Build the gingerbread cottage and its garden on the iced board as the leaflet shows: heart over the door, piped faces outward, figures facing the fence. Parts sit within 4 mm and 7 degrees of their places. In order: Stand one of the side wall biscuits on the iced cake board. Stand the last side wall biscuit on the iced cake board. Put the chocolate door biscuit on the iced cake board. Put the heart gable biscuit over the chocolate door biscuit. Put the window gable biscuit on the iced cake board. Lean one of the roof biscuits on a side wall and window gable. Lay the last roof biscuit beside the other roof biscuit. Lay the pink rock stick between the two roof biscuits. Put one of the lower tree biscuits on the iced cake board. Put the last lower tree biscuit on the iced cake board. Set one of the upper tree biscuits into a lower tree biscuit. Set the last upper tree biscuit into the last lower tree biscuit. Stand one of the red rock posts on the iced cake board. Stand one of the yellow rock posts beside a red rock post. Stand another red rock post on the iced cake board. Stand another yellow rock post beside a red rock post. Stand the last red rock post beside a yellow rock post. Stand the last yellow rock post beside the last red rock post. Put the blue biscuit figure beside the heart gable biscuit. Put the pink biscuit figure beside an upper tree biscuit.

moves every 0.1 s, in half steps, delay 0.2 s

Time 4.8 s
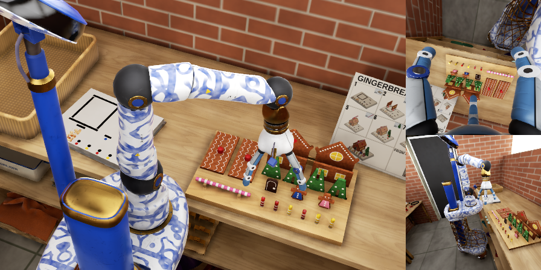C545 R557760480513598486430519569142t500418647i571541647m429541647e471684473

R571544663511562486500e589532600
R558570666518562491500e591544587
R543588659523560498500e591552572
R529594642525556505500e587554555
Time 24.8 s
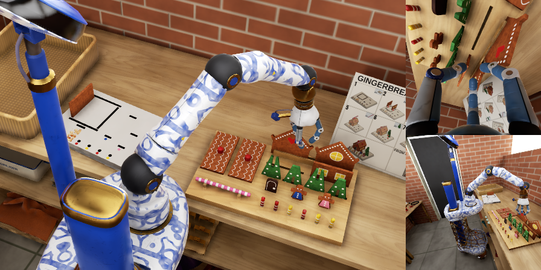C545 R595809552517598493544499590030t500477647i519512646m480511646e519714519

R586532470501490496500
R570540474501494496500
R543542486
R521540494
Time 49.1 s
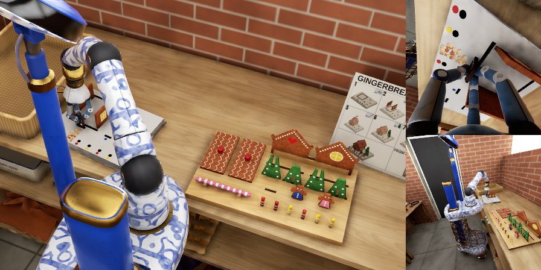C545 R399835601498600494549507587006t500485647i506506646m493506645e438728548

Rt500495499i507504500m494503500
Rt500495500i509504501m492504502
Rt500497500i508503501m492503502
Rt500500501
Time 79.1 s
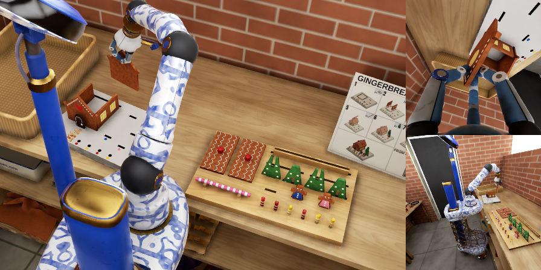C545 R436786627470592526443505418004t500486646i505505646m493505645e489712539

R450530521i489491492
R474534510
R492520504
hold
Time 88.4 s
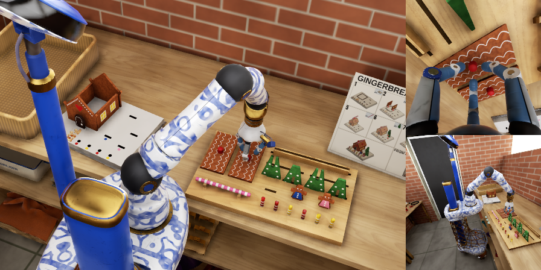C545 R550836562500600501401500484036t500474646i522513647m477513647e525715510

R500520500
R500514500
R500506500
hold
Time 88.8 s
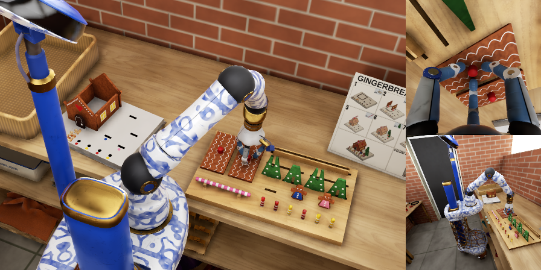C545 R550840562500600501401500483036t500474646i522513647m477513647e527717512

hold
Rt500502500i497498500m503498500
Rt500505500i495497500m505497500
hold
Rt500505500i495497500m505497500
Rt500505500i495497500m505497500
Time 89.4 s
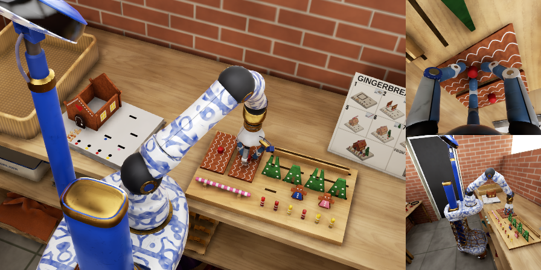C545 R550841562500600501401500483032t500476646i520512647m479512647e527718512

Rt500505500i495497500m505497500
Rt500505500i495497500m505497500
Rt500499500i495497500m501499500
Rt500502499i497498498m504498498
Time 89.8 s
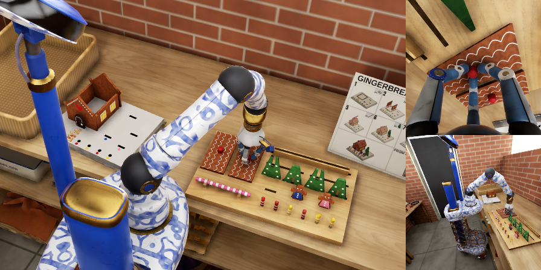C545 R550841562500600501401500483019t500482647i515509647m485509647e527718512

Rt500506497i492495495m509495495
Rt500509496i490494494m512494494
Rm511494494
R500498500i491495495
R500492500m510494495
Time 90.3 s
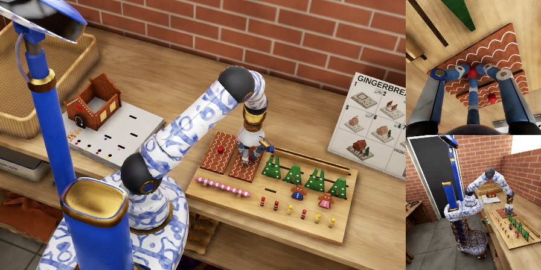C545 R550841562500600501401500483015t500483646i512507647m486508647e527718512

R500484500
R500476500
R500468500
R500458500
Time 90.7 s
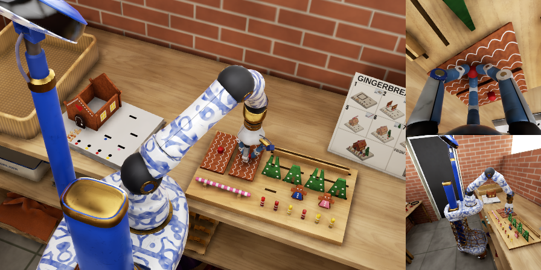C545 R550839562500600501401500484015t500483646i512507646m487508647e526717512

R500446500t500509496i489494494m512492494
R497428500t500511496i488493493m513491493
R493414502498500499500t500511495i487493492m513491492
R476410511497500495500
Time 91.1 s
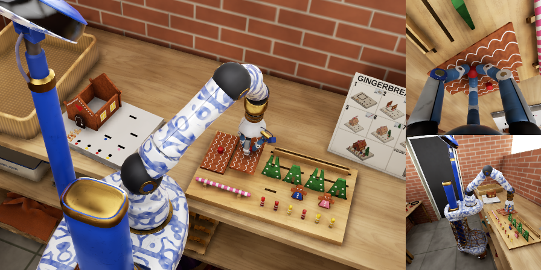C545 R550828562500600501401500484015t500483646i512507646m487508647e523712509

R455416523495502491500
R434428534493504487500
R420444541492504481500
R412458545491504480500
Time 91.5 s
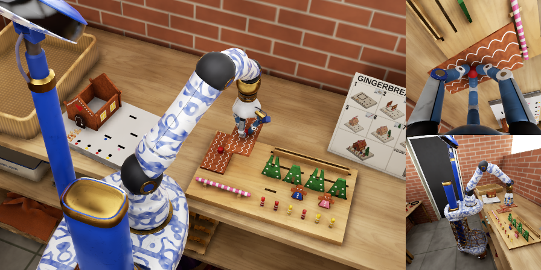C545 R543810566506600499401505485014t500484646i512507646m487508647e513702506

R410470548491504480500
R410478548491504480500
R411484546492504481500
R424488539493504484500
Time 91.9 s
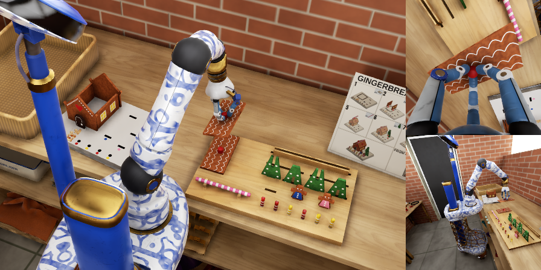C545 R524801576521598492403519487014t500484646i512507646m487508647e498697512

R442492530494502488500
R467496515498500493500
R489498504
hold
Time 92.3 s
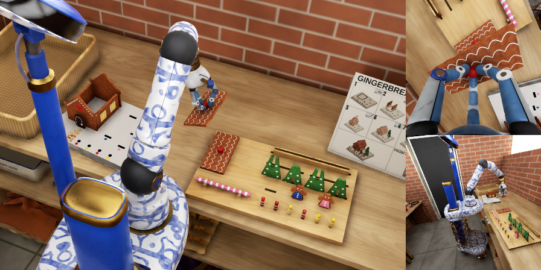C545 R510799583531594487405530488014t500484646i512507646m487508647e490698521

R502500501499500502500i488492493m513491492
hold
R500500500500500500500
hold
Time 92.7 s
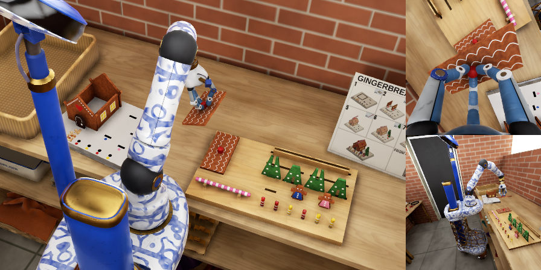C545 R509799584531594487405530488014t500484646i512507646m487507647e490698522

hold
B500503500
B499510499
B499518499
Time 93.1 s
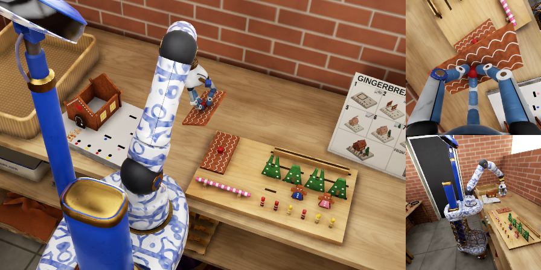C545 R509799584531594487405530488014t500484646i512507646m487507647e490698522

R497498500 B498525499
B498531499
B497537498
B497543498
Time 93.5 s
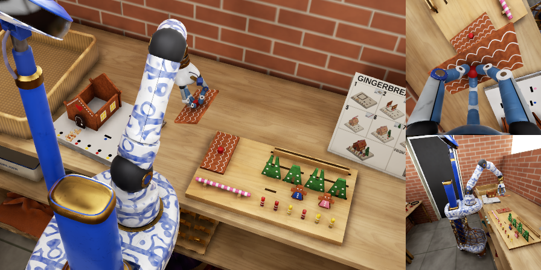C545 R501799586531594487405530488014t500484646i512507646m487507647e483698524

B497546498
B497548497
B496550497
B496550498
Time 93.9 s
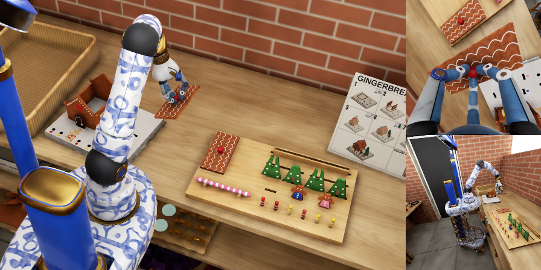C545 R484799591531594486405530489014t500484646i512507646m487507647e466698529

B496549498
B497547498
B497545498
B497540498
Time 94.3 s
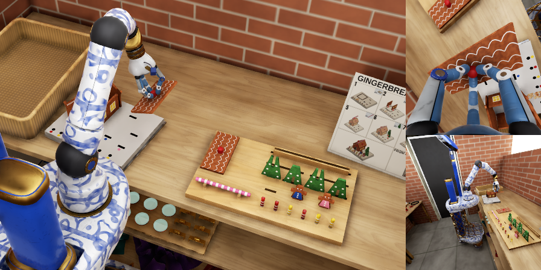C545 R464799597531594486405530489014t500484646i512507646m487507647e446698535

B497535498
B498529498
B499522499
B499515499
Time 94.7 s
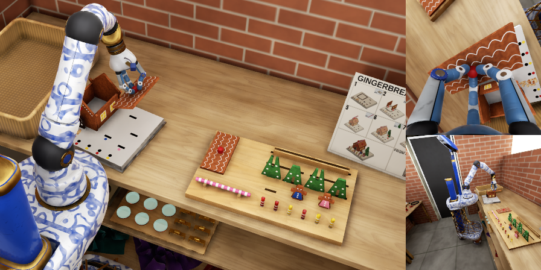C545 R449799602531594486405530490014t500484646i512507646m487507647e429698540

hold
hold
Rt500512494i489492493m512490492
hold
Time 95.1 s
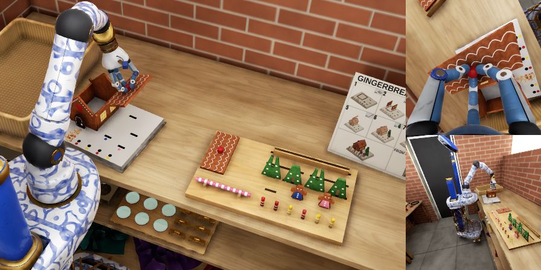C545 R444799603531594486405530490014t500484646i512507646m487507647e423698542

hold
hold
R477496512498498496500
R449494525496498489500
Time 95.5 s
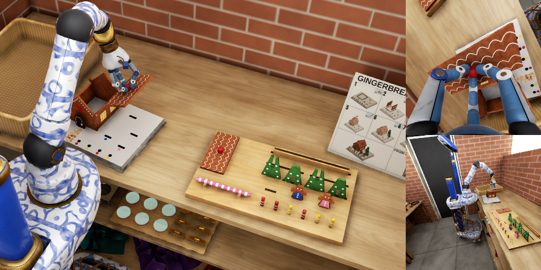C545 R444799603531594486405530490014t500484646i512507646m486507647e423698542

R427492536493500484500
R416492543491502482500
R408492546491504482500
R405490547491504480500
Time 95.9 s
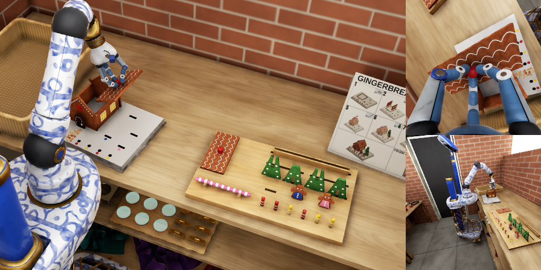C545 R433797609539590482408537488014t500484646i512507646m486507647e419701548

R404492548491504480500
R406494550492504481500
R408496549491504482500
R407502548490504481500
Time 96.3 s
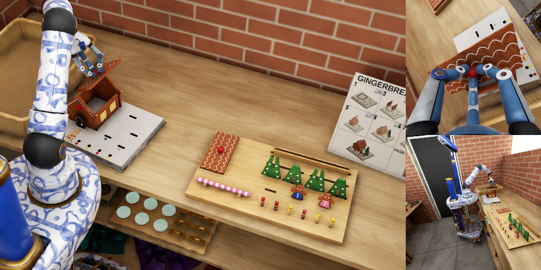C545 R412795619550583475414549488014t500484646i512507646m486507647e407711562

R412518545491502482500
R423536538494502485500
R466552513495502491500
R509560492497500495500
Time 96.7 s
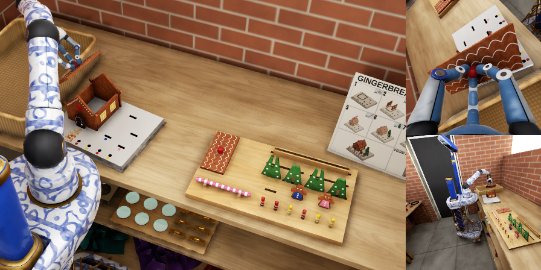C545 R393797629559574468420559487014t500484646i512507646m486507647e390730575

R531552484
R527536486
R515518491
hold
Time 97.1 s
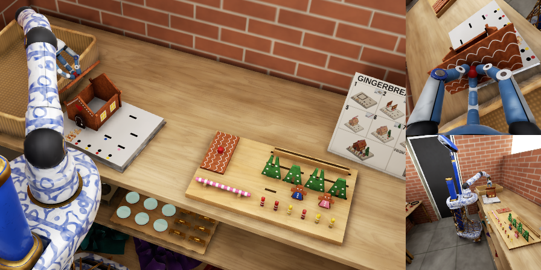C545 R394809628562571466422562486014t500484646i512507646m486507647e386739579

hold
hold
Ri489493494
hold
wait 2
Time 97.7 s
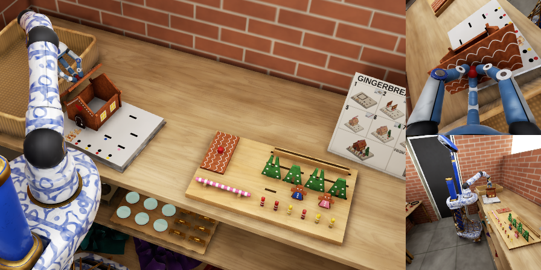C545 R395810627562571466422561486014t500484646i512507646m486507647e387738579

hold
R500500497501498498500
R502504494
R502504491501498498500
R503506493
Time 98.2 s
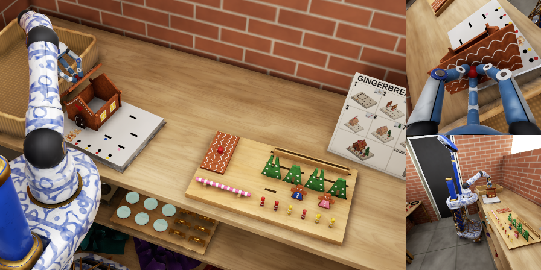C545 R395810627562571467422562486015t500484646i512507646m486507647e387737579

R506508492498498499500
R511510493
R511510493500500500500
R509510495
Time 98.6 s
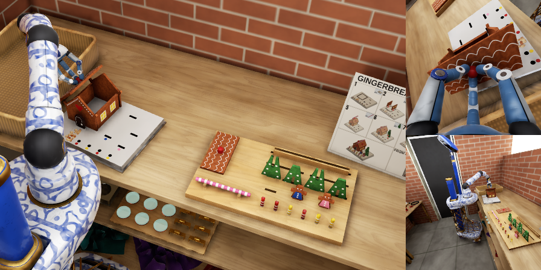C545 R396812626563570468423562485015t500484646i512507646m486507647e388736578

R507508495
R505506497
R503504500
R500504500
